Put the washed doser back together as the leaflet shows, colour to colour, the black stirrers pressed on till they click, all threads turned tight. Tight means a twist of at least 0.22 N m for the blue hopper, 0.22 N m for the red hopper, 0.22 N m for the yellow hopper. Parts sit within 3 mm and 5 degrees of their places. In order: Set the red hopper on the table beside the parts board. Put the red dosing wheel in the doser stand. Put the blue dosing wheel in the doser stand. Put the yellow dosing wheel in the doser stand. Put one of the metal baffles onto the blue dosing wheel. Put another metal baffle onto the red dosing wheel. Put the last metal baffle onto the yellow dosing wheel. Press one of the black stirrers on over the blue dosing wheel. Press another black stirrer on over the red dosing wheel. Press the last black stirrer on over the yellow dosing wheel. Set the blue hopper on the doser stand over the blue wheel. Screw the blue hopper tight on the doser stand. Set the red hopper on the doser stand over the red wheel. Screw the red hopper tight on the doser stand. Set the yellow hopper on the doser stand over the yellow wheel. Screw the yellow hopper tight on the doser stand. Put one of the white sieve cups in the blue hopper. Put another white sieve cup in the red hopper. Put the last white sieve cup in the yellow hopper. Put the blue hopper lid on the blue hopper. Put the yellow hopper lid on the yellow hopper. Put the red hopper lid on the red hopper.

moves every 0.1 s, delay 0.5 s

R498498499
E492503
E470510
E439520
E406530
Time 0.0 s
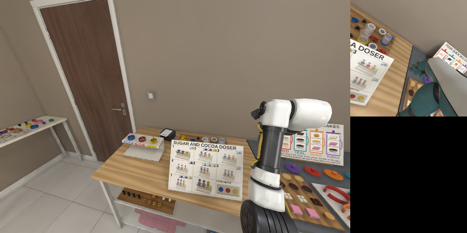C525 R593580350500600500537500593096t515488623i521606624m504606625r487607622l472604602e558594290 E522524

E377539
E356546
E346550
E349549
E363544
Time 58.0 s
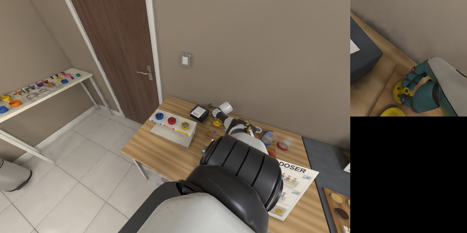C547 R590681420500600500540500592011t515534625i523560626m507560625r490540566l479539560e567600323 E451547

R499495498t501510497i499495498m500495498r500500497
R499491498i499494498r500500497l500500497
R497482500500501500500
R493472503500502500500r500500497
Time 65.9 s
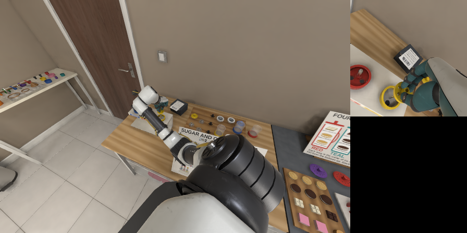C547 R475634391500600500536500593005t515537624i523556625m506557625r490543555l478542551e510621312 E451547

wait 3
R500499499
R500501499
R500504498
R500507498
R500510498
R500514499
R500517498
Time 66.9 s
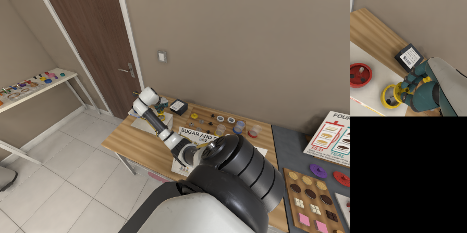C547 R475635391500600500535500593005t515537624i523556625m506557625r490543555l478542551e511622311 E451547

R500519498
R500517498
R500515499
R500510499
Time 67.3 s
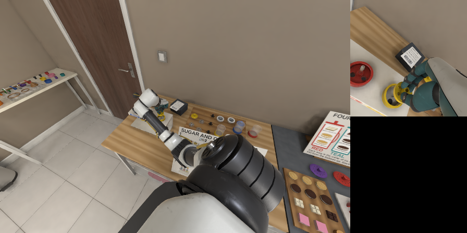C547 R475638391500600500535500593005t515537624i523556625m506557625r490543555l478542551e512623310 E451547

R500507499t500507498i499495498m500497499
R500503499t500502500i500498500m500499500
Rt500499500i500501500m500501500
R500499498t500497500i500503500m500503500
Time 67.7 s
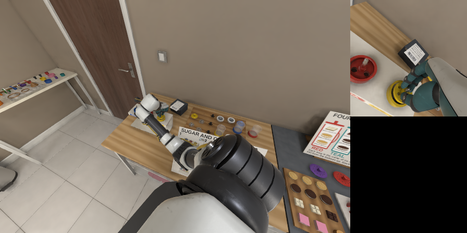C547 R475645391500600500535500594005t515537624i523556625m506557625r490543555l478542551e513624308 E451547

Rt500496500i500505500m500505500
hold
R500499499t500497500i500503500m500502500
Rt500497500
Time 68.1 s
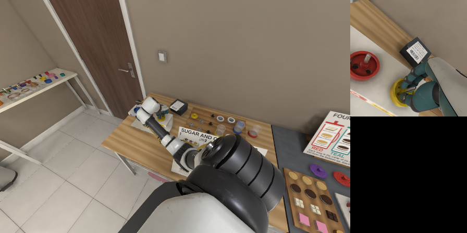C547 R475649391500600500535500593006t515536624i523556625m506557625r490543555l478542551e513625307 E451547

R500495499
R500488499m500501500
R500479499
R500471499i500501500r500499502l500500502
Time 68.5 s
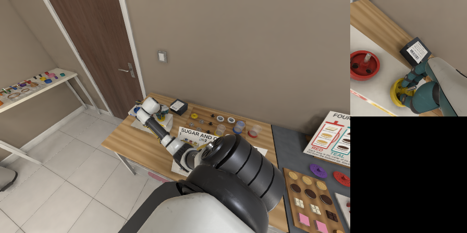C547 R475649391500600500535500593013t515533624i524561626m506562625r490543555l478542551e513625307 E451547

R500463504500499500500t500498500i500504500m500503500r500498506l501498505
R500456513500496500500r500498505l501497505
R502450521500493500500t500498500r500498507l501498505
R506447525500491500500l500500503
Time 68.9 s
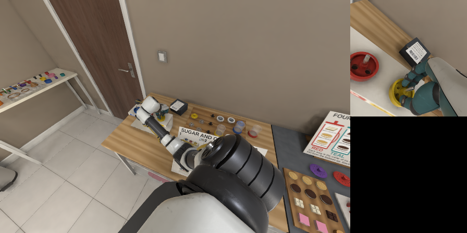C547 R475647391500600500535500593016t515530624i523562625m506562625r490543555l478542551e513625307 E451547

R512447525500490500500r500499504l500500502
R518448525500489500500l500500502
R525452524500488500500
R534459524500487500500r500500501
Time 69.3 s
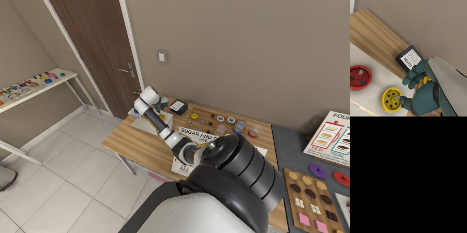C547 R475633394500600500532500595021t515529624i523565625m506565625r490541561l479540556e512621313 E451547

R541472521501486500500
R546487516501485501500
R543502507500484501500
R533513498500483500500
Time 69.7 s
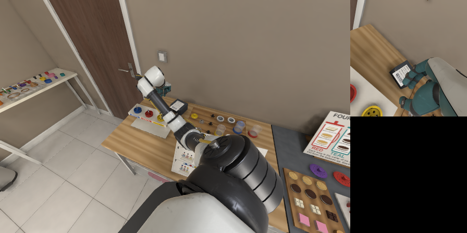C547 R480613405500600500519500598022t515528624i523566625m506565625r490540565l478539559e514611326 E451547

R518524491500482500500
R506533488500481501500
R500539489500480501500
R500543494500480501500
